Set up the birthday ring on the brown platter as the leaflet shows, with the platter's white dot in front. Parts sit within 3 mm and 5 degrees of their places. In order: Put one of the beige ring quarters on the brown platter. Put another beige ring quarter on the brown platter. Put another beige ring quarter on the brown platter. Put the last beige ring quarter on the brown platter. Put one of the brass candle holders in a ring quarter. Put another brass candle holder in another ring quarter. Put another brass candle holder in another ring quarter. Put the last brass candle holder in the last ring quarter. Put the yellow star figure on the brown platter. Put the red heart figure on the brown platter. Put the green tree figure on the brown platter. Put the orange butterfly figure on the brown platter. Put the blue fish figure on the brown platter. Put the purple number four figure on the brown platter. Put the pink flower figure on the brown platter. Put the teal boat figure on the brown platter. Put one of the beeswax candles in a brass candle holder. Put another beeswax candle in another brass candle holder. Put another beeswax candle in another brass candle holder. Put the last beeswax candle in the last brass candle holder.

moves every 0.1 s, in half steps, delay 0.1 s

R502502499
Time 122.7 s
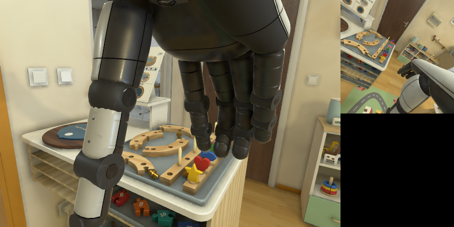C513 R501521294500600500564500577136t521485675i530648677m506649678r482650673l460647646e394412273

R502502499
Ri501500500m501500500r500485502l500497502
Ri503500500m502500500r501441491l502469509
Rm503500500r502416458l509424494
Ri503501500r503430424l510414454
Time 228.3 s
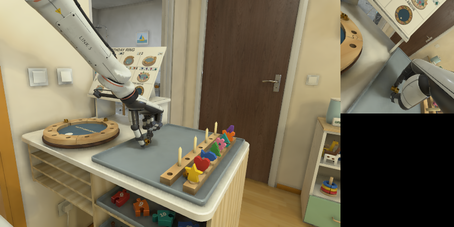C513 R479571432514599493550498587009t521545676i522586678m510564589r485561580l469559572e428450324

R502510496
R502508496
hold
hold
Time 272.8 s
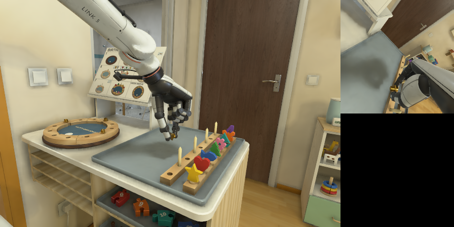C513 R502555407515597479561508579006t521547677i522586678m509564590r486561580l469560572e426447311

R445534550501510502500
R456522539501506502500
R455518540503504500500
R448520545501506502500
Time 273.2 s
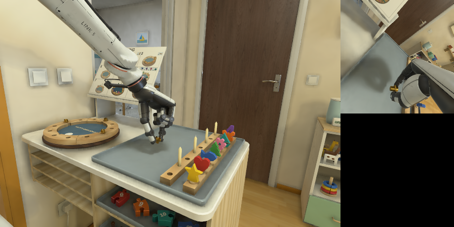C513 R488563419514597478568507573006t521547677i523586678m509564590r486561580l469560572e427449321

R445522547501506502500
R444526548501506502500
R455526537501506502500
R473522524
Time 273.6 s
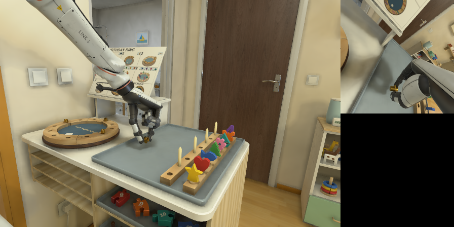C513 R477567429512597478571507570006t521547677i523586678m509564590r486561580l469560572e427451328

R489512508
R497504500
R500500497t501509498i501492498m500500499
Rt501505499i500495499
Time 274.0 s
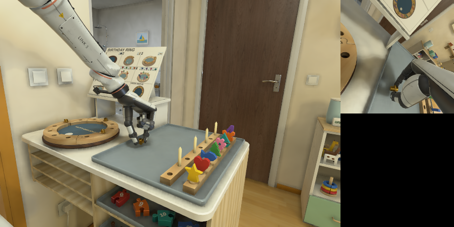C513 R473570433512597478572507569006t521547677i523586678m509564590r486561580l469560572e427452332

Ri500496499m500499502r500499501l501499502
Rt501504499m500499504r500499503
Rm500499505r500499503l501498503
R502498499r500499502
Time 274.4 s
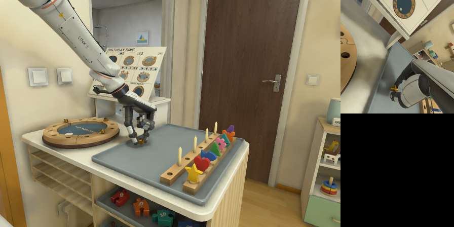C513 R473570433512597478572507569007t522547677i522587678m510563592r486560582l469559574e427452332

hold
R500500497500502500500
hold
hold
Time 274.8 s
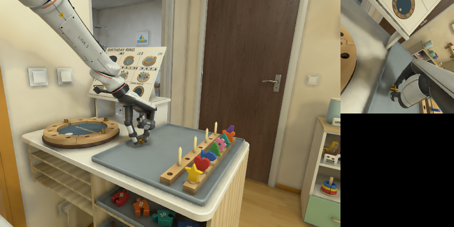C513 R473570433511597478572507569006t522547677i522587678m510563594r486559583l469557576e427452332

R500502497
R500506497
R502510499
R502512499
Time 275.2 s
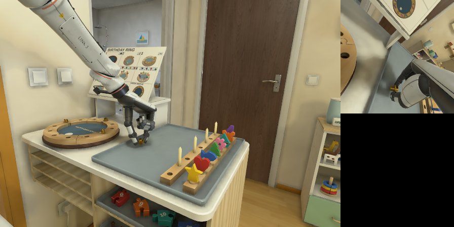C513 R473570433511597478573507568006t522547677i522587678m510563594r486559583l469557576e427453332

R500510497
hold
R500502497
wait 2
Rt500502499i501497499r500500501
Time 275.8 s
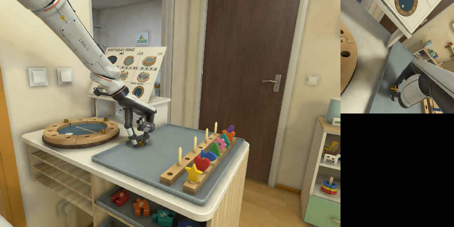C513 R473572433511597478573507568006t522547677i522587678m510563594r486559583l469557576e427453333

R502502499t500501500i500499500r500500501
Rt500499500i500501500r500500499
Rt500499500i499502500r500500499
Rt500498500i499502500
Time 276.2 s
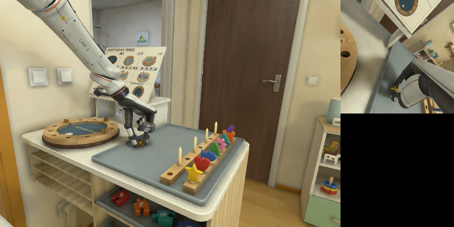C513 R473572433511597478573507568008t522546677i522588679m510563594r486559583l469557576e427453333

Rt500497500i499503500
Rt500493500i500506500m500500503r500499503l500499502
Ri500505500r500499506l500500504
R504500495506496505500m499500503r500499506l500500505
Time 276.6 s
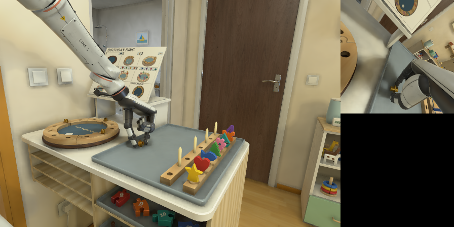C513 R473572433511597478573507568013t521543677i522591678m510563595r486559584l469557576e427453333

R504498492513492511500m499500503r500499506l500500504
R507498490515492514500m499500503r500500503
R507498493516492516500m500500503r500500503l501500502
R507498493518490519500m500500503r500500502l501500502
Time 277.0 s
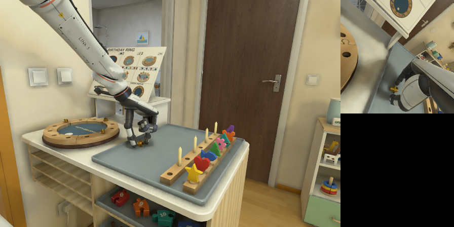C513 R474572432506599485569507572019t521539677i522595679m509563599r486557591l469557581e427451329

R509498491520488520500m500500503
R509498491517490517500m500500503l500499501
R508498494515492514500m500500503l500499501
R508500494512494513500m500500503
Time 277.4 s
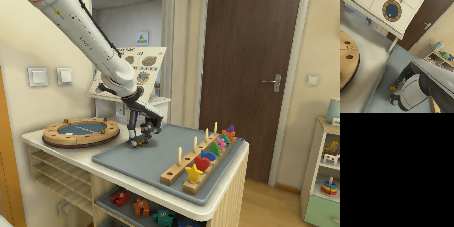C513 R474572432493600499561505579019t521538677i522595679m509562603r486557593l469556584e429450323

R507502493511494515500
R508500494511494512500l501500501
R510500493511494512500
R508502494509494513500
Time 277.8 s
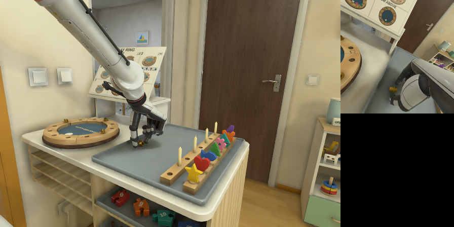C513 R475572432485599506558504582019t521538677i522595679m509562605r486557593l470556584e431450322

R507506493511492515500
R508506494513492518500
R510506493514492519500
R511504495515490521500
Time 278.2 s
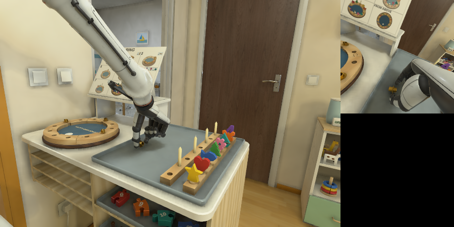C513 R475572432474596512553504585019t521538677i522595679m509562605r486557593l470556585e434451322

R511504495516488523500
R509506496515486524500
R509508496513486525500
R509508496513488525500
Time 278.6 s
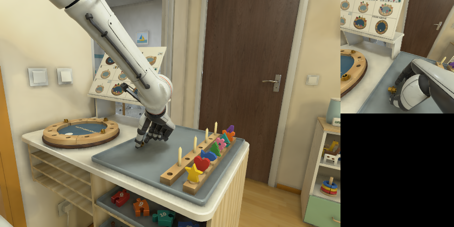C513 R476572432457588519544502590019t521538677i522595679m509562605r486557593l470556585e441453326

R509508496512490523500
R508508497510492520500
R506508498508492519500
R505506496507494513500
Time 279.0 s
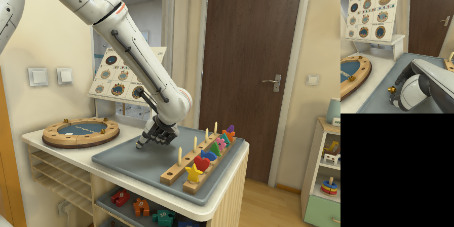C513 R477573432442578522537501593019t521538677i522595679m509562605r486557593l470556585e451458330

hold
hold
hold
hold
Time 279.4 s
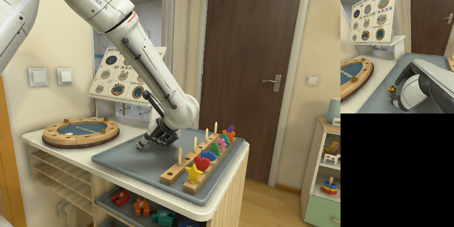C513 R477573432437574523534500594019t522538677i522595679m509562605r486557593l470556585e454460332

hold
hold
R499502498
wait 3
R498500494500516500500t500506500i500493500
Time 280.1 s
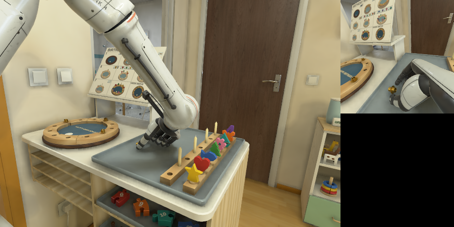C513 R477573432437574523534500594019t522539677i522595679m509562605r486557593l470556585e454460332

R493500490500528500500
R493500490500522500500i500493500
Rt500505500i501492500
Rt500505500i501493500
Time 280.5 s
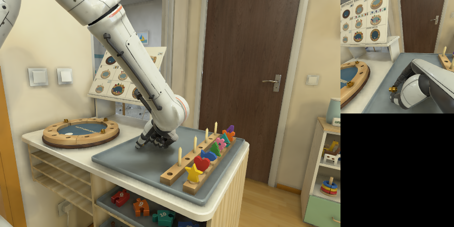C513 R476573431441574532547500588010t522544677i522588679m509562605r486557593l470556585e450457329

Rt500505500i501492500
R500500497t500505500i501492500
Rt500503499i501495498
Rt500507498i501492497m500500497r500500498l500500498
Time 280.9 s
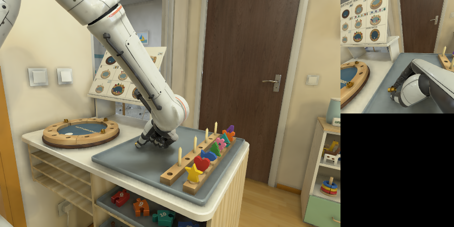C513 R476573431441574531547500588003t522548678i523581680m509562605r486557593l470556585e449457329

Rt500511496i501490495m500499495r500500496l500500496
Rt501512496r500500496l501500496
Rt501512497i502489497m500500495r500500496l501501496
Rm500500495r500500496l501501496
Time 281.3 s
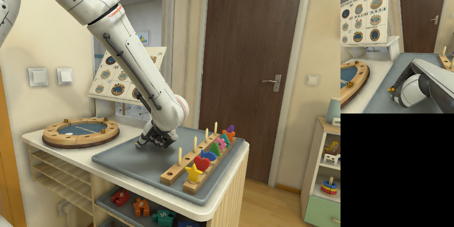C513 R476573431441574531547500588001t521549676i523581678m509562600r486557589l470556580e449457329

Ri502488497r500500496
Rm500500496r499501496l500501497
Rm500500496r499501496l500501497
R502492499
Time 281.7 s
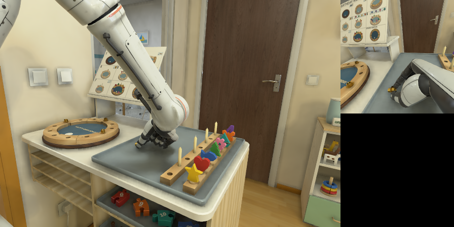C513 R476573431441574531547500588001t521549677i523580679m509562594r486558584l470558576e449457329

R499482498m500500496r500501497l500501497
R486468498498498494500t501510497i501490496m500501496r500501497
R467456499495496489500t502507498i501493498r500502498l500501498
R442452502490494480500t502506498i501494498m500501501r499502500l500500501
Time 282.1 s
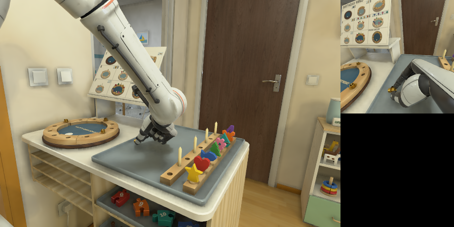C513 R473566431444577529546500589002t521548677i523580679m509563590r486559580l469559573e443453325

R421460503486494473500t501508498i501493498
R406470503485492469500t501509498i501491497l501500501
R409478504485492469500t500510498i501490497m500500499r500501499l501500499
R421484503487492472500t501511497i502489497
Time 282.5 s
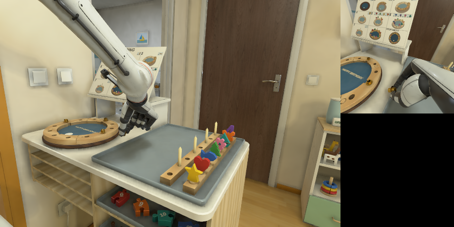C513 R457561432459589519542500591002t522548677i523580679m509563592r485560581l469559574e430449316

R432488502491494477500t501512496i502489496m500501498r500501498
R440492502490494480500
R444494501492494481500t501511497l500501499
R452494502494494485500m500500499
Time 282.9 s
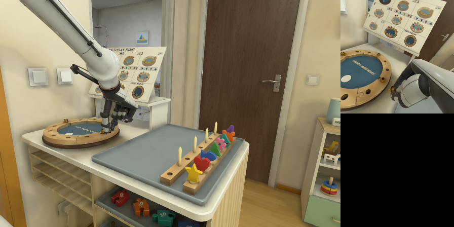C513 R442558432477597509538500593002t522549677i523580678m509564590r486561580l469559573e421447307

R454494501494494485500
R454496501494496485500
R451496501494496485500
R451496501493496483500
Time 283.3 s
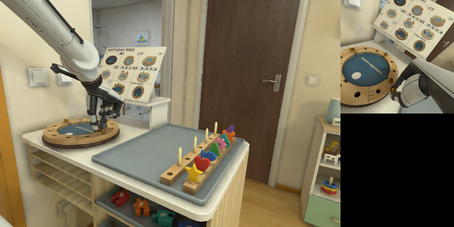C513 R432557433488599505535500594003t522548677i523580678m509564589r486561579l469560572e420447305

R451496501493496483500
R441496501492494479500
R428494503491492474500
R416492504491492470500
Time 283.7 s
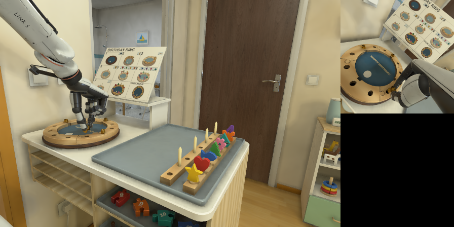C513 R418556433506600498531500595003t522548677i523580678m509564589r486561579l469560572e419447307

R411494503489494468500
R408496502489492468500
R411498503491492470500
R415504502491492470500
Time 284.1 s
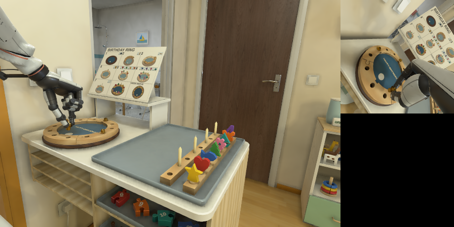C513 R400554434531595492526499597003t522548677i523580678m509564589r486561579l469560572e413448316

R417512501491492470500
R438522500492494479500
R467530499495496489500
R490528497498498497500
